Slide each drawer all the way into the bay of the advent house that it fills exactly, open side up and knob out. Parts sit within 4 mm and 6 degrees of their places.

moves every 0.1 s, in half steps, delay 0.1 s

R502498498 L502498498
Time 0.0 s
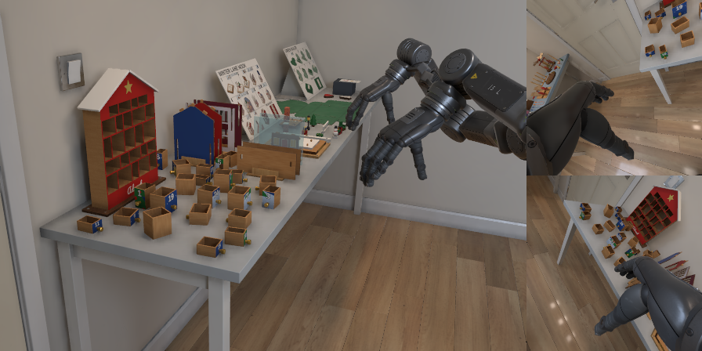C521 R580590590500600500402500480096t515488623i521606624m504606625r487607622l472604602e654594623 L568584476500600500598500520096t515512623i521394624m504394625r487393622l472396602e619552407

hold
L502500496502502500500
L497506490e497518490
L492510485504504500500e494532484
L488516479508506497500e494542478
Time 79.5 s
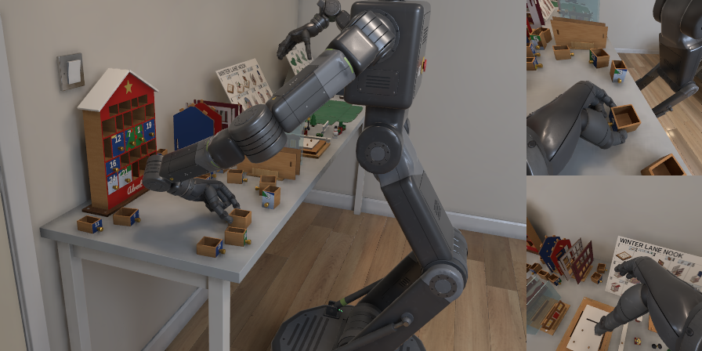C521 R532562730483587453406500534096t515488623i521606624m504606625r487607622l472604602e618565713 L487639546568570477468500405027t515483625i515427626m506457574r490460566l478461560e502573501

Lt500491499i501509498m500500499r500500499l501500499
L498498498498500500500t501481496i502518495m500500497r500500497l501500497
L498496498496498500500t502475494i503524493
L498478502488484501500m500500497r500500497l501500497
L496460504476468505500t502474494i503524493m500500497r500500497l501499497
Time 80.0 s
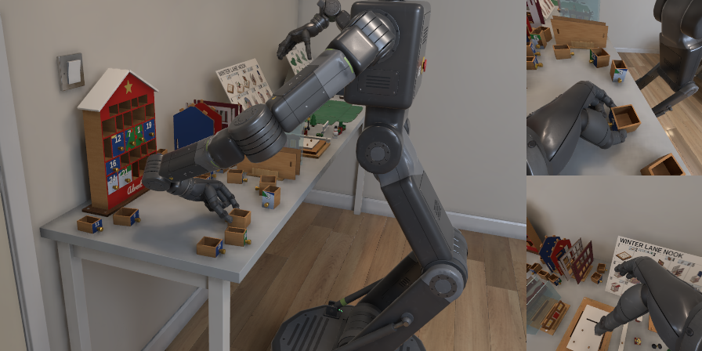C521 R532562730483587453406500534096t515488623i521606624m504606625r487607622l472604602e618565713 L487639546569569477470498405024t515482624i515429625m506457571r490460563l479461557e502572500

L489452512464450508500m500500497r500500497
L483456519455438514500i504524493m500500497r500500497l500500498
L477462529453430520500m500500497r500499497l500500498
L472464537457426524500
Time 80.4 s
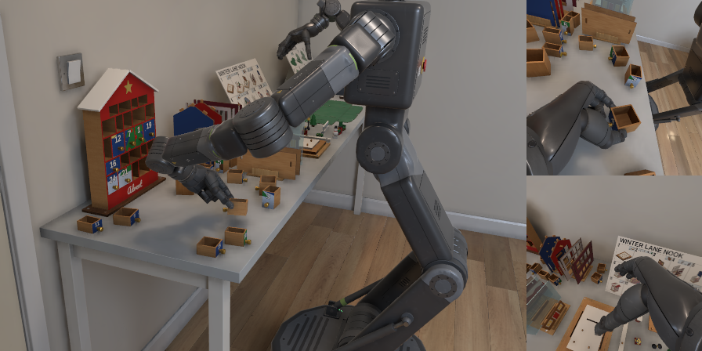C521 R532562730483587453406500534096t515488623i521606624m504606625r487607622l472604602e618565713 L485631548571569482500475403024t515482624i514429625m506456568r490460560l479460554e505566490

L470466543462426530500m500500497r500499498l500499498
L468470546466426536500
L468472550474428543500
L465472554480428547500m500499499r499499499l500499499
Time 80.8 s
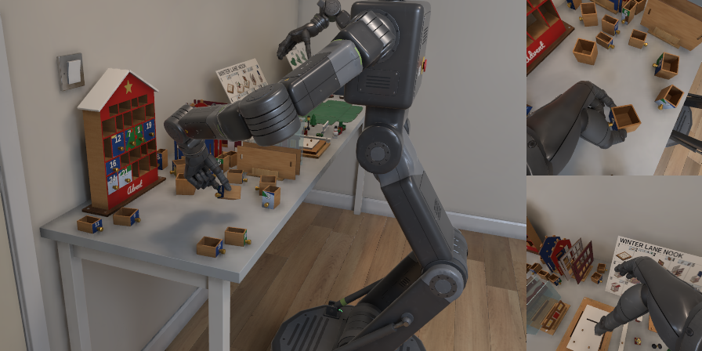C521 R532562730483587453406500534096t515488623i521606624m504606625r487607622l472604602e618565713 L478625557560580496552456427024t515481624i515429625m506456564r490459557l479459552e508557482

L461474558488428549500
L459476562495428554500
L457478564503430556500m500499499r500498499
L455480564511430557500e489566558
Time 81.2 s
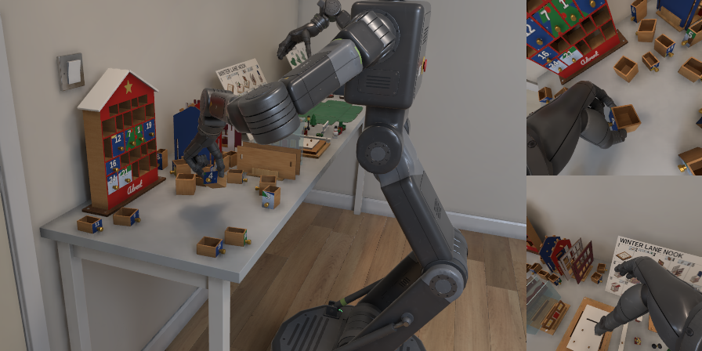C521 R532562730483587453406500534096t515488623i521606624m504606625r487607622l472604602e618565713 L468620571523597512594481473025t515481624i515429625m506455563r490458556l478459551e506561485

L453484564521430553500
L455486562528432551500
L455492558534432546500
L453494554540432542500e513584599
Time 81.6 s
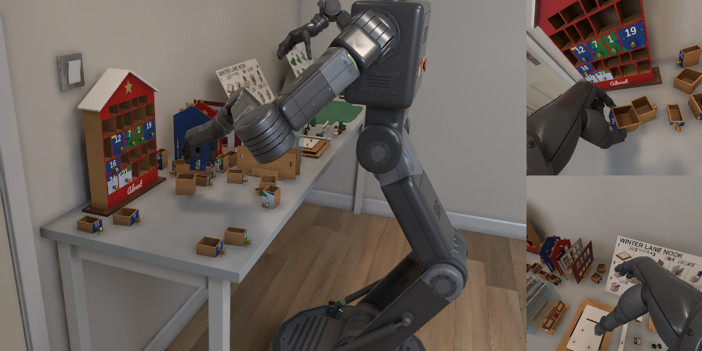C521 R532562730483587453406500534096t515488623i521606624m504606625r487607622l472604602e618565713 L457616585477593527596518520025t515481624i515429625m506455562r490457556l478458551e507578501

L451496552546432534500e517572605
L451496552551432528500e519564613
L450498546555432521500e520552615
L450502540555436515500e517538611
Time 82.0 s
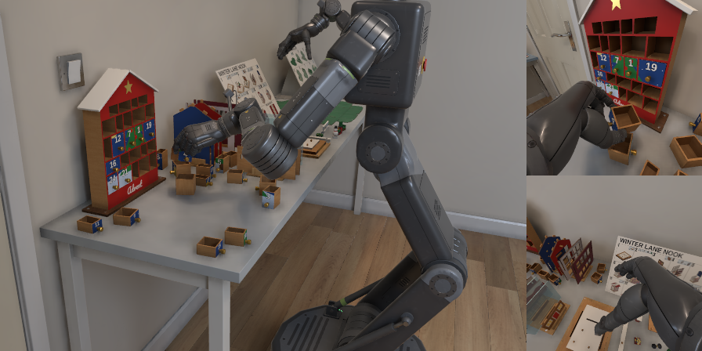C521 R532562730483587453406500534096t515488623i521606624m504606625r487607622l472604602e618565713 L446614597442573536570522568025t515481624i515429625m506455562r490457556l478458551e510591523

L448500532546450508500e508518592
L451500522534466502500e499504570
L467500510518482499500
hold
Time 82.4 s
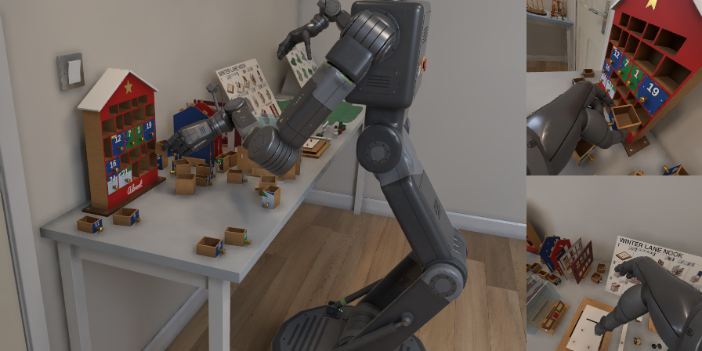C521 R532562730483587453406500534096t515488623i521606624m504606625r487607622l472604602e618565713 L435614603428560535544501590025t515481624i515429625m506455562r490457556l478458551e511593538

L500498498
hold
hold
hold
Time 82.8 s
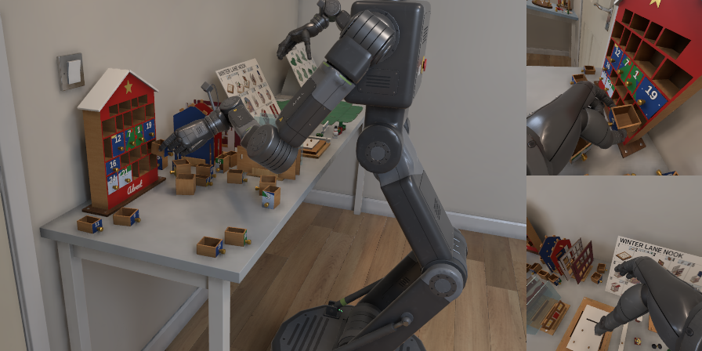C521 R532562730483587453406500534096t515488623i521606624m504606625r487607622l472604602e618565713 L435614603428559535543500590025t515481624i515429625m506455562r490457556l478458551e511593538

L492500500502500500500
L486502501504500500500
L484502501
L484502499500500498500
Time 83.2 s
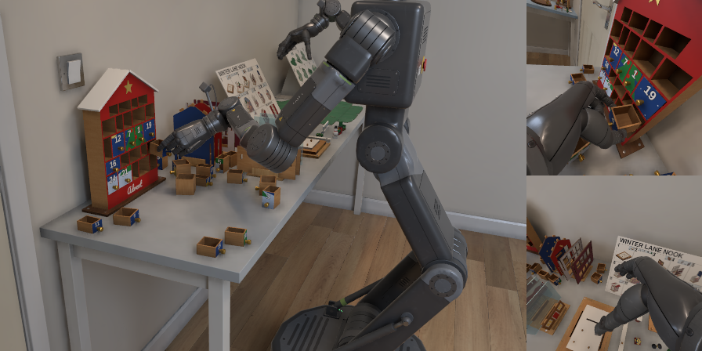C521 R532562730483587453406500534096t515488623i521606624m504606625r487607622l472604602e618565713 L433614604428559536544499590025t515481624i515429625m506455562r490457556l478458551e510592539

L476494509495490488500
L471486519491480478500
L479488517493482480500t504474493
hold
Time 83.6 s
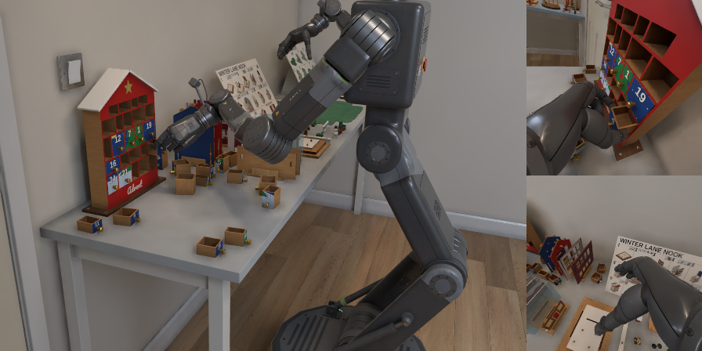C521 R532562730483587453406500534096t515488623i521606624m504606625r487607622l472604602e618565713 L429613606431567527536499593025t515481624i515429625m506455562r490457556l478458551e507590546

L500498498
L500496496
hold
hold
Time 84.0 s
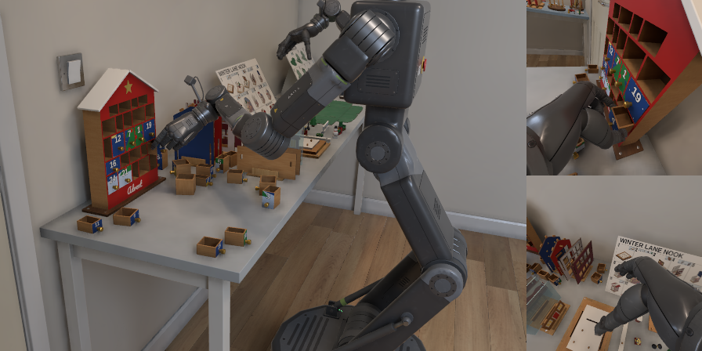C521 R532562730483587453406500534096t515488623i521606624m504606625r487607622l472604602e618565713 L428613607432569526534498594025t516481624i515429625m506455562r490457556l478458551e506588550

L488498501500500500500t501481496i502518495
L480498505498500498500t500494499i500506499
L482498505t500501500i500499500
L494498502500500500500i500499500
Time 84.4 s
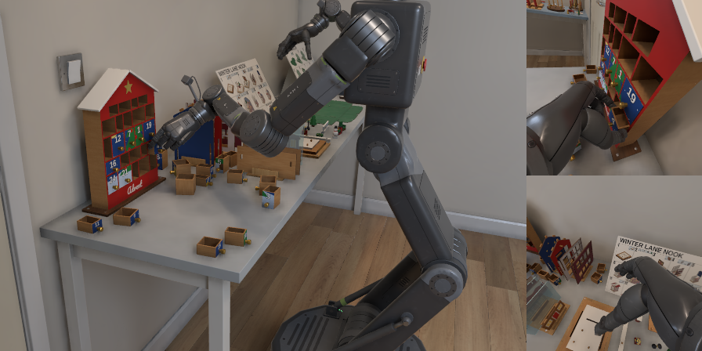C521 R532562730483587453406500534096t515488623i521606624m504606625r487607622l472604602e618565713 L425613608433570525534499594027t516483624i515427625m506455562r490457556l478458551e505587552

L500498498502500502500t501501500i501499500
L504498496t500502500i500498500
L514500493t500505500i500494500m500501502r500501501l500501501
L527504485m500501505r500501502l501502503e507510478
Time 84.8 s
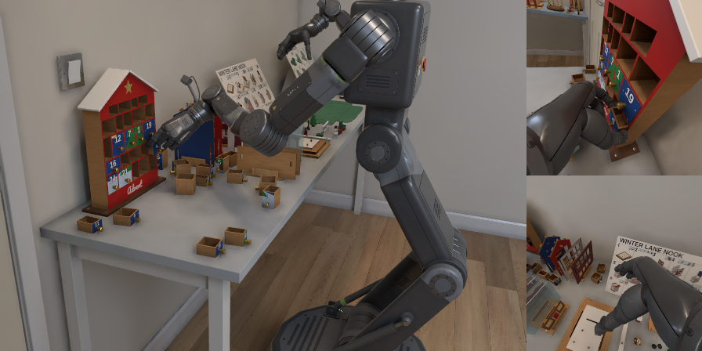C521 R532562730483587453406500534096t515488623i521606624m504606625r487607622l472604602e618565713 L426613607432569526534499594031t516485624i515424625m506455563r490457556l478459551e506587551

L540514464t499502500m500501506r500502506l501502505e514520457
L543522446t499499500m500500506r500501504
L523522447m500500506r500501506
L494514464m500500505r500501505l500500502
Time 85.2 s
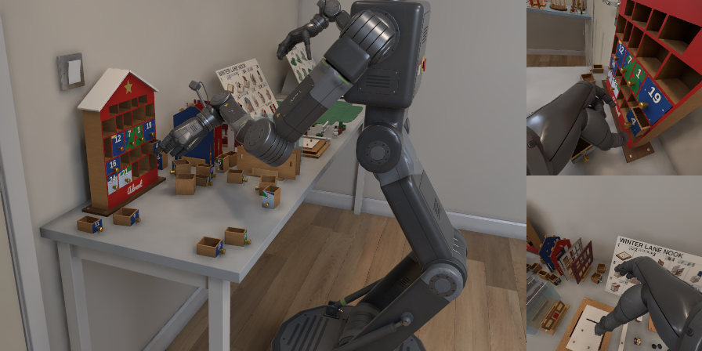C521 R532562730483587453406500534096t515488623i521606624m504606625r487607622l472604602e618565713 L433616600432569526534499594034t515487624i515420625m506456570r490459561l479461556e508591544

L471504487r500501503
L464500504r500500502l500500502
L467498510l500500502
L478498507
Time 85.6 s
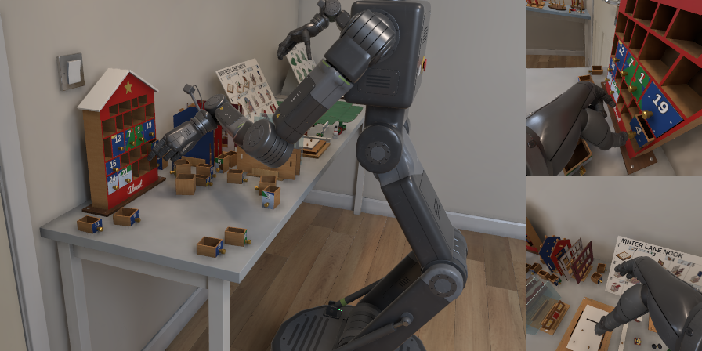C521 R532562730483587453406500534096t515488623i521606624m504606625r487607622l472604602e618565713 L427618599432569526534499594033t515486624i515420625m506456574r490460566l478461558e507590543

L488498501
L500498498500502500500
L531502485500512498500e510512458
L567508471498526498500e524522413
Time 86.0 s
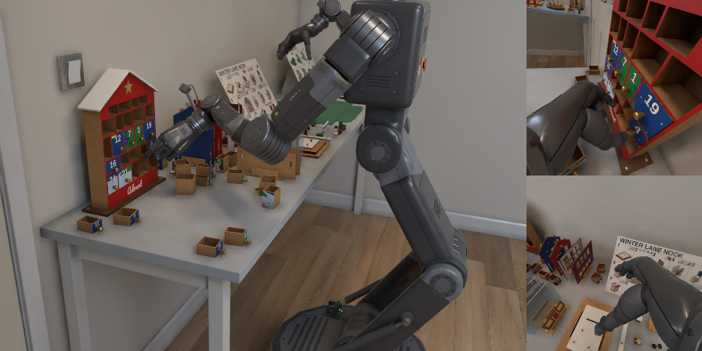C521 R532562730483587453406500534096t515488623i521606624m504606625r487607622l472604602e618565713 L427618599433569528537499593033t515486624i515420625m506456574r490460566l478461559e507590541

L602516457498546496500e543522366
L625524450496562494500e554508336
L637524447494570494500e555484326
L641520449494574496500e550458332
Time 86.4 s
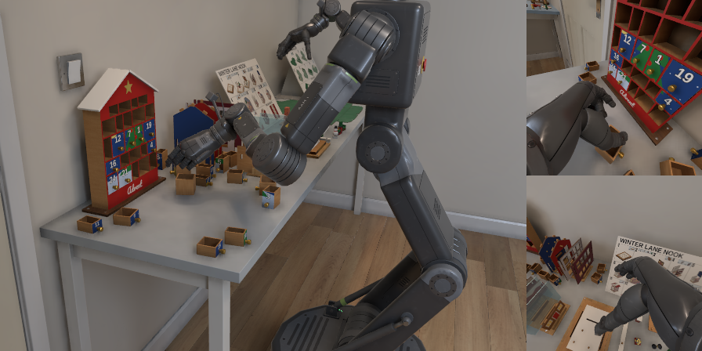C521 R532562730483587453406500534096t515488623i521606624m504606625r487607622l472604602e618565713 L448622591447572545565499576033t515486624i515420625m506456574r490460566l478461559e514593519

L640512453494576496500e544432342
L640506453492576496500e535410356
L638500455492576496500e528394375
L636496455492580498500e523382391
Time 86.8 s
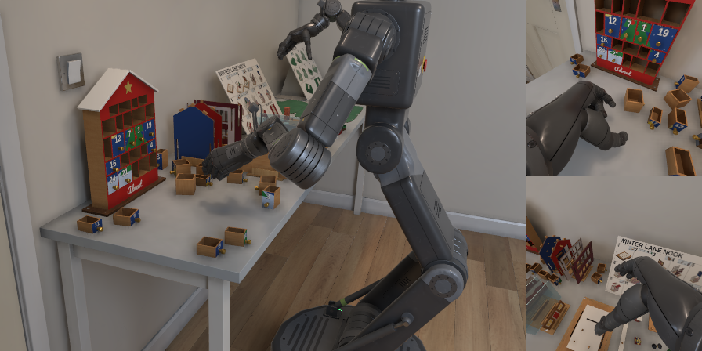C521 R532562730483587453406500534096t515488623i521606624m504606625r487607622l472604602e618565713 L478624582478576561594500534033t515486624i515420625m506456574r490460566l478461559e523581487

L632494458492584500500e514376411
L624498462490584500500
L594516471492574502500
L555534481496558502500
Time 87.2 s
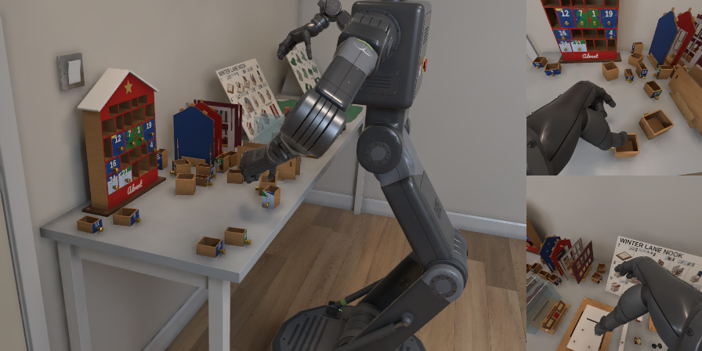C521 R533562730483587453406500534096t515488623i521606624m504606625r487607622l472604602e618565713 L507624574516580557596500473033t515486624i515420625m506456574r490460566l478461559e527555468

L520528491498532500500
hold
L498502500
hold
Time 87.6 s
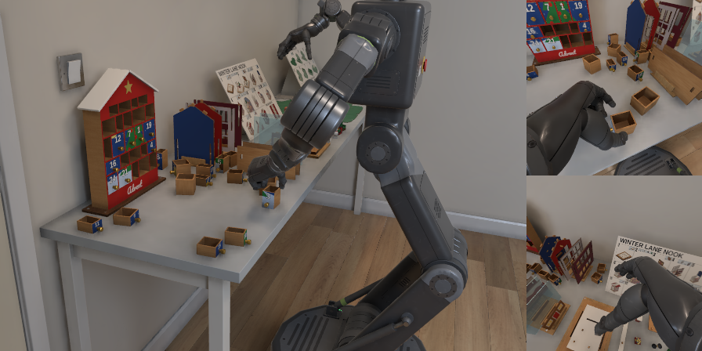C521 R532562730483587453406500534096t515488623i521606624m504606625r487607622l472604602e618565713 L510628572524581554592500460033t515486624i515420625m506456574r490460566l478461559e527553467

hold
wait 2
L496500500
hold
L498500500500502500500
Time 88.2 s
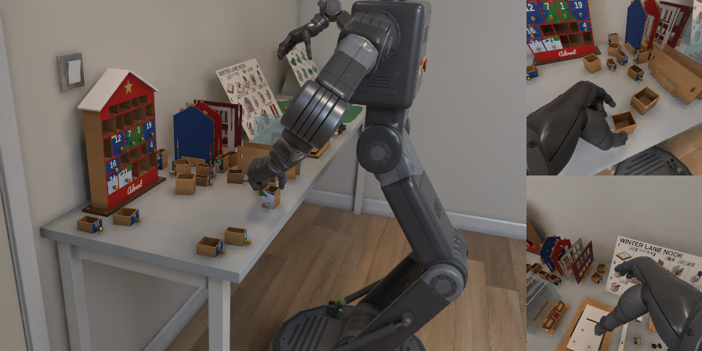C521 R532562730483587453406500534096t515488623i521606624m504606625r487607622l472604602e618565713 L510628572524581554592500460033t515486624i515420625m506456574r490460566l478461559e527554467

hold
L498500500
hold
L498506500t500495500i500505500
L498516500
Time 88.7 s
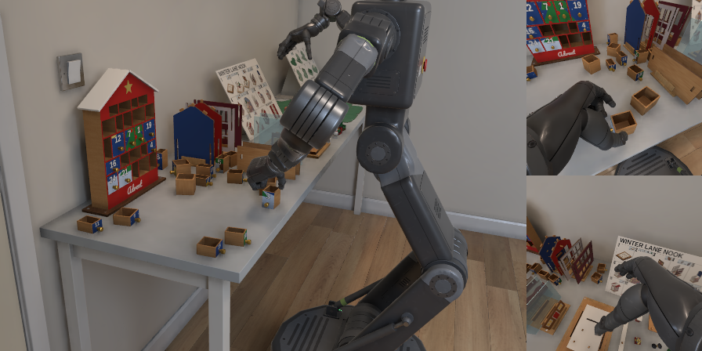C521 R532562730483587453406500534096t515488623i521606624m504606625r487607622l472604602e618565713 L510629573524581553591500459032t515485624i515421625m506456574r490460566l478461559e526554468

L498524498t500495500i500505500
L496528498t500496500i500505500
L496526498t500496500i500505500
L498518500t500496500i500505500
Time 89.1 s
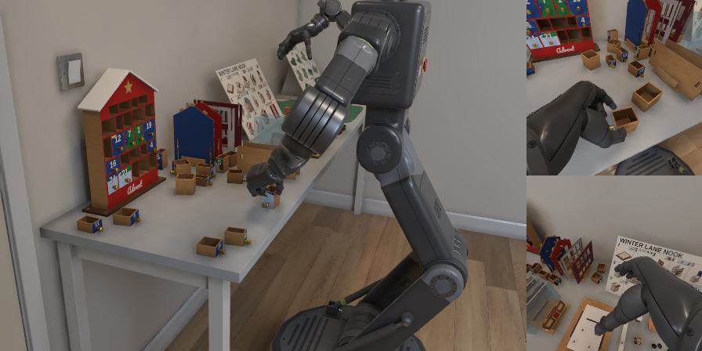C521 R532562730483587453406500534096t515488623i521606624m504606625r487607622l472604602e618565713 L510634572524581554591500459023t515480624i515428625m506456574r490460566l478461559e527557469

L500510500500498500500t500496500i500505500
Lt500500499i500501500
Lt501493498i501507498r500500499
Lt501485497i502515496m500500497r500500497l501500498
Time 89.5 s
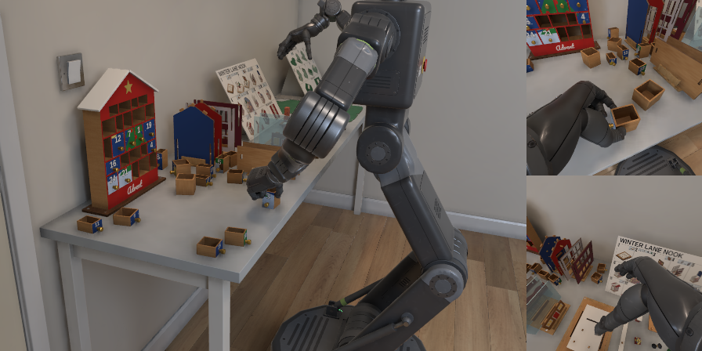C521 R532562730483587453406500534096t515488623i521606624m504606625r487607622l472604602e618565713 L510635573523581554592500460020t515478624i515430625m506456574r490460566l478461559e528558469

Lt501480495i502519494
Lm500500497r500500497l501499497
L494482502500496500500t502481495i503519494m500500497r500500497
L486454503500486498500i503519495m500500497r500500497l500500498
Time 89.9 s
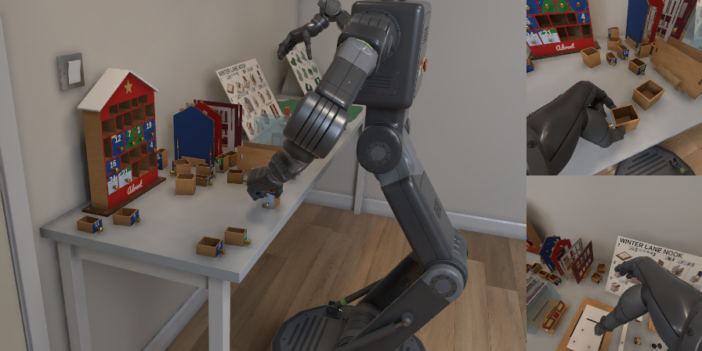C521 R532562730483587453406500534096t515488623i521606624m504606625r487607622l472604602e618565713 L510635573523581554592500461018t515477624i515431625m506456570r490460562l479460556e528558469

L463426512502474498500m500500497r500500497l500500498
L435410525502464500500
L412408536502456500500m500500497r500499497l500499498
L400418541504454500500e458530536
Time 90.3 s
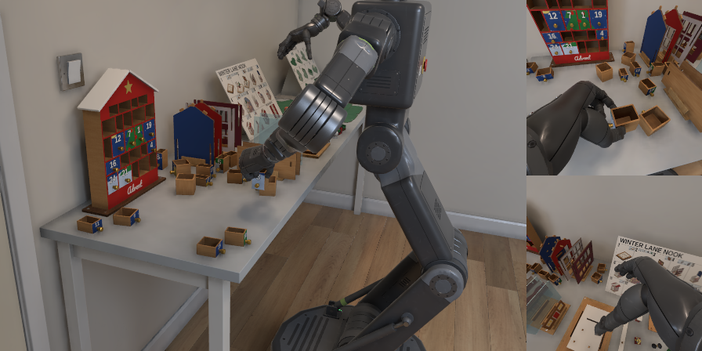C521 R533562730483587453406500534096t515488623i521606624m504606625r487607622l472604602e618565713 L498618577510580559599500483018t515477624i515431625m506456566r490460559l479460554e524557470

L392428545504450500500m500500497l500499498
L388440547504448500500r499499498l500499498
L383458550504442500500
L379476554504434500500e442586625
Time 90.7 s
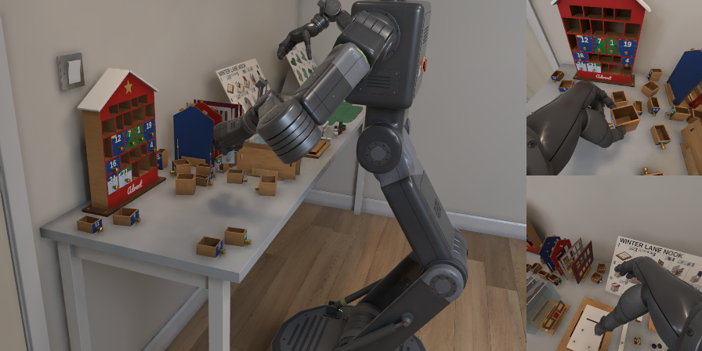C521 R532562730483587453406500534096t515488623i521606624m504606625r487607622l472604602e618565713 L474605587488578561598500520018t515477624i515431625m506456564r490458556l478458551e514569484

L381504554502428502500m500499499r500498499e449584648
L383534554502422502500e464580664
L397566549504420504500e486572668
L414586544504420504500e500558664
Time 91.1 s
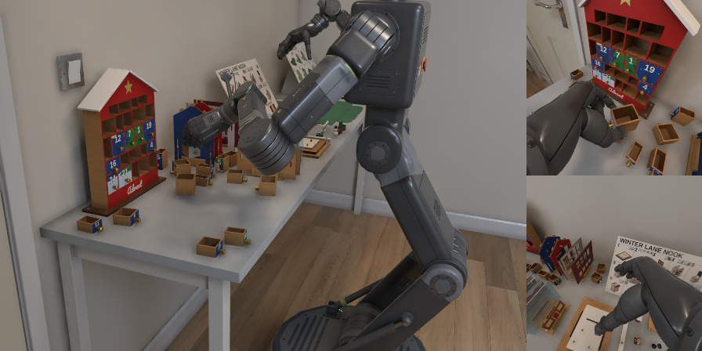C521 R532562730483587453406500534096t515488623i521606624m504606625r487607622l472604602e618565713 L450611598458577548575499566019t515477624i515431625m506455563r490457556l478458551e506585515

L428584537502432504500e505536648
L437556529500452504500e498512616
L449526518500472504500
L474510505
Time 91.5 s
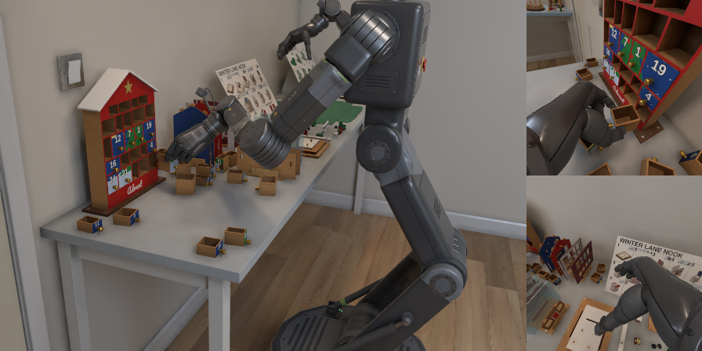C521 R532563730483587453406500534096t515488623i521606624m504606625r487607622l472604602e618565713 L436623604442576531547500588019t515477624i515431625m506455563r490457556l478458551e506589539

hold
hold
hold
hold
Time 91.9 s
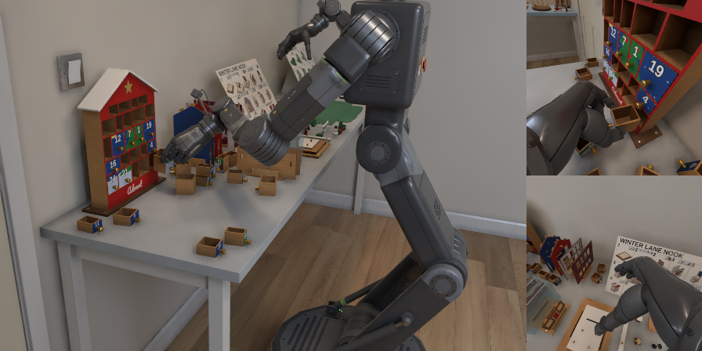C521 R532562730483587453406500534096t515488623i521606624m504606625r487607622l472604602e618565713 L435623604442575530546500589019t515477624i515431625m506455563r490457556l478458551e506589540

hold
hold
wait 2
L494498502502498502500
L488498503502496502500
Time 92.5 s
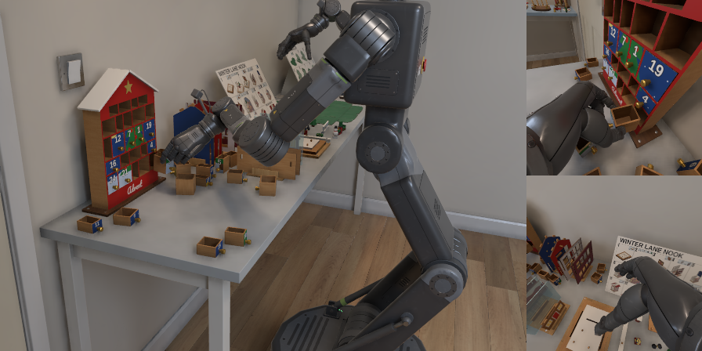C521 R532562730483587453406500534096t515488623i521606624m504606625r487607622l472604602e618565713 L435623604441575530546500589019t515477624i515431625m506455563r490457556l478458551e506589541

L486500503
L484502499500496500500
L476498509496484492500
L471490521493474484500
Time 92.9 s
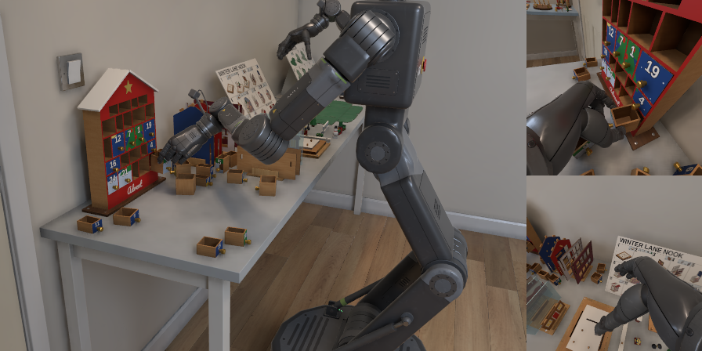C521 R532562730483587453406500534096t515488623i521606624m504606625r487607622l472604602e618565713 L432624605440575528543500590019t515477624i515432625m506455563r490457556l478458551e505587546

L479492517495480486500
L492496508
hold
hold
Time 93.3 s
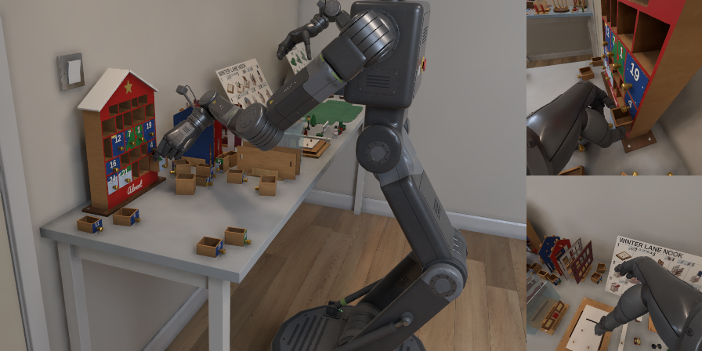C521 R532563731483586453406500534096t515488623i521606624m504606625r487607622l472604602e618565713 L428623608443580520532500595019t515477624i515432625m506455563r490457556l478458551e503584554

hold
hold
hold
L502496498
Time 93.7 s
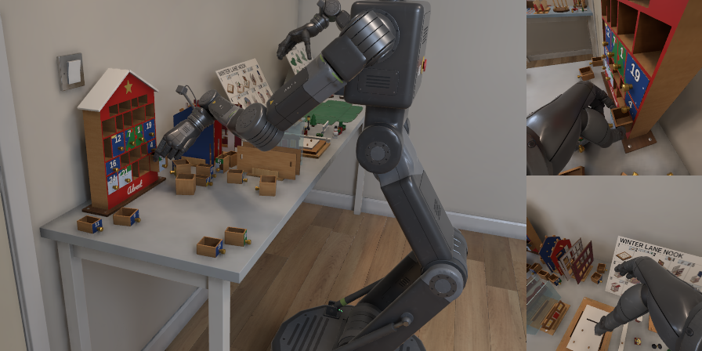C521 R532562730483587453406500534096t515488623i521606624m504606625r487607622l472604602e618565713 L429623608443580520532500595019t515477624i515432625m506455563r490457556l478458551e503584554

L502496498
hold
hold
L488498501t501490498i501510498
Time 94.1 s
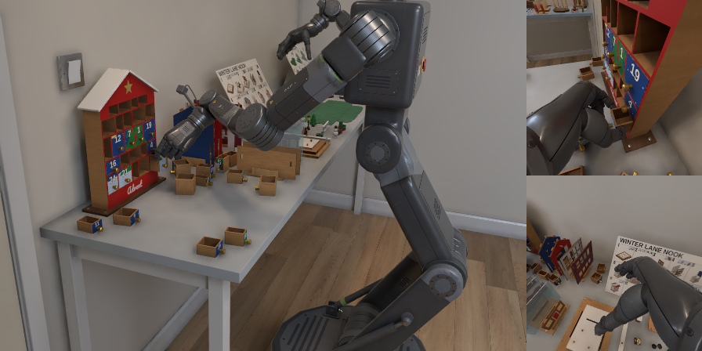C521 R532562730483587453406500534096t515488623i521606624m504606625r487607622l472604602e618565713 L429623608443580520533500595019t515477624i515432625m506455563r490457556l478458551e503584554

L478498507498500498500t500501500i500501500
Li500499500
L494498502500500500500t500501500i500499500
L500498498502500502500t500502500i500498500
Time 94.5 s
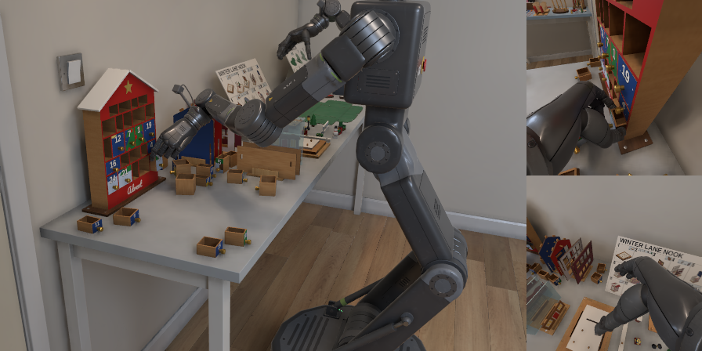C521 R532562730483587453406500534096t515488623i521606624m504606625r487607622l472604602e618565713 L426623609444581519532500595021t515479624i515430626m506455563r490457556l478458551e502582557

L502498496t500503500i500498500
L512500493t500508500i500491500m500501504r500502504l500501503
L526506493t500513500i500486500m500502507r500501503
L554522509t500516500i500483500m500502507r500502507l501502506e518520497
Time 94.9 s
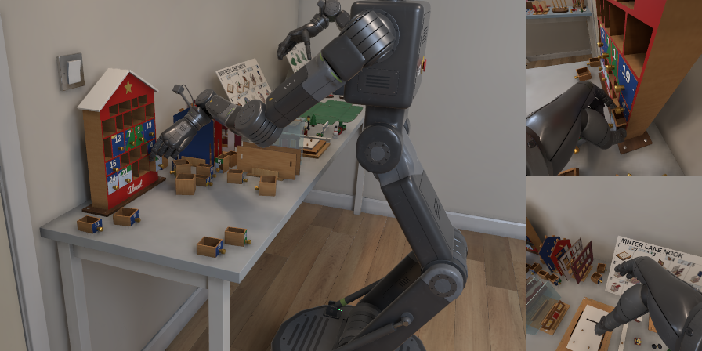C521 R532562730483587453406500534096t515488623i521606624m504606625r487607622l472604602e618565713 L427623609443580520533500595030t515484624i515423626m506456565r490458558l478459553e503584556

L573534530m500500506r500501504e529522513
L556528541m500500505r500500504l500500503e525512531
L522518537r500500502l500500502
L487506527i500499500m500500502r500500502
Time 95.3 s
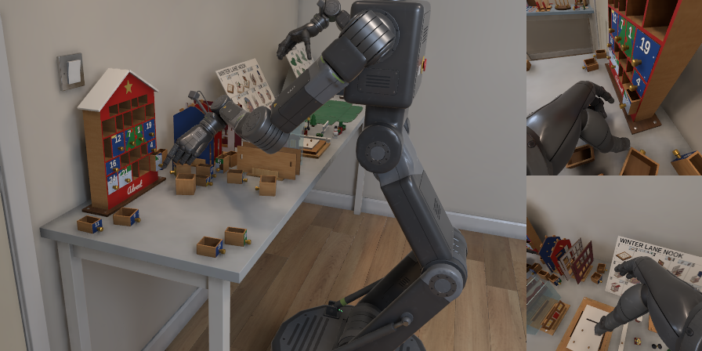C521 R532562730483587453406500534096t515488623i521606624m504606625r487607622l472604602e618565713 L438628614443580519533500595050t515498624i515409626m506457573r490459563l478460557e507586560

L469502517
L470498509r500500501l501500501
L478498505r500501501e487480515
L488496503e486482509
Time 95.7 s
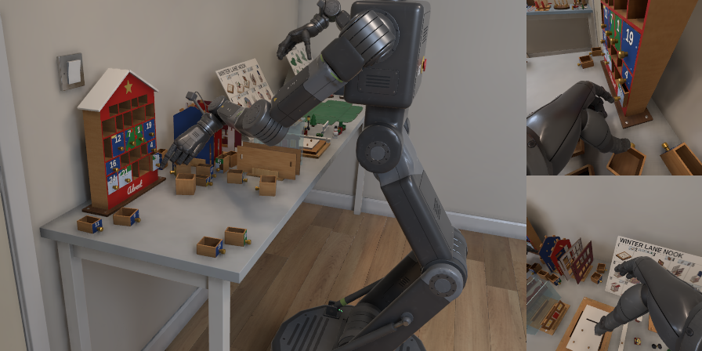C521 R532562730483587453406500534096t515488623i521606624m504606625r487607622l472604602e618565713 L434630618443580519532500595051t515498624i515408626m506457574r490459565l479461559e506583565

L496496498500502500500r500501501e488490499
L518496491494516496500e494508468
L541496482487534487500
L553494475481556479500
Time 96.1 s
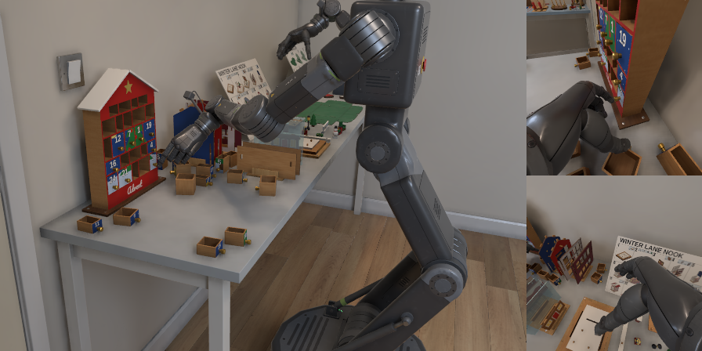C521 R532562730483586453406500534096t515488623i521606624m504606625r487607622l472604602e618565713 L434629618447582521539502592051t515498624i515408626m506457574r490460566l479461559e504583559

L553492477481570473500
L553490479484578467500
L553488481488580463500
L555486483494580462500
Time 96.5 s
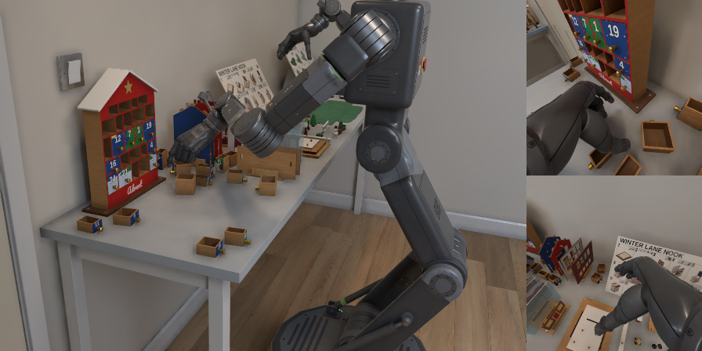C521 R532562730483587453406500534096t515488623i521606624m504606625r487607622l472604602e618565713 L447628614477593529578500562051t515498624i515408626m506457574r490460566l479461559e501584538

L557486483500580458500
L559488483506578454500
L561488483510576452500e485468435
L563488483518572451500
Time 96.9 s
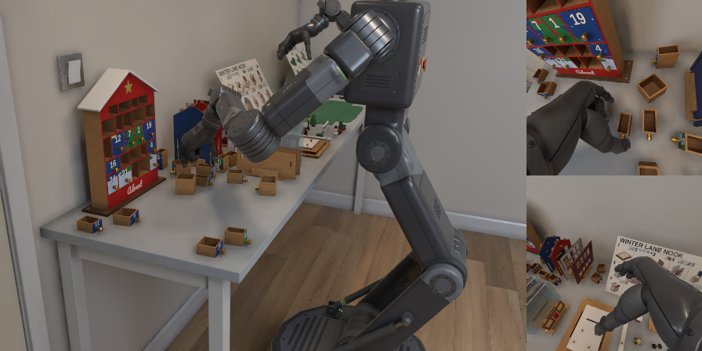C521 R532562730483587453406500534096t515488623i521606624m504606625r487607622l472604602e618565713 L460626611522593530596473512051t515498624i515408626m506457574r490460566l479461559e499579522

L565488483525570449500
L569490483532568450500
L573492484538566452500
L575496484546564456500
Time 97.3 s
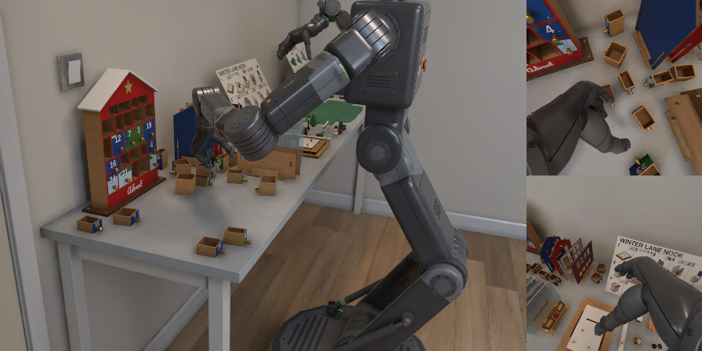C521 R532562730483587453406500534096t515488623i521606624m504606625r487607622l472604602e618565713 L476624607565573522575446461051t515498624i515408626m506457574r490460566l479461559e499578515

L575498484552562460500
L577502486558560469500
L575504486561560479500
L571512487564560493500
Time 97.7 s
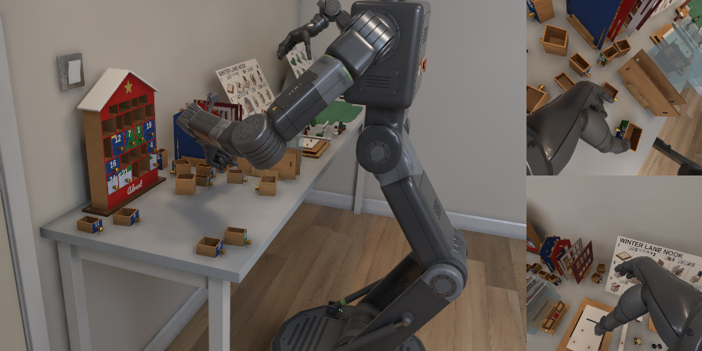C521 R532562730483587453406500534096t515488623i521606624m504606625r487607622l472604602e618565713 L493623604587548510534455418051t515498624i515408626m506457574r490460566l479461559e505584516

L563520489564558505500
L546532492553548513500
L526540495541536516500
L510528496523520511500
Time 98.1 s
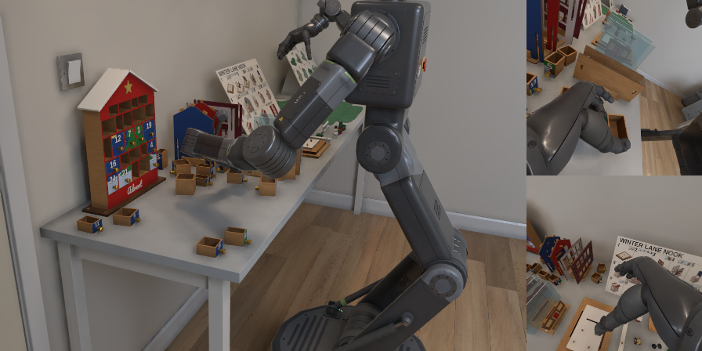C521 R532562730483587453406500534096t515488623i521606624m504606625r487607622l472604602e618565713 L504628601587549497500493400051t515498624i515408626m506457574r490460566l479461559e509590522

hold
hold
hold
hold
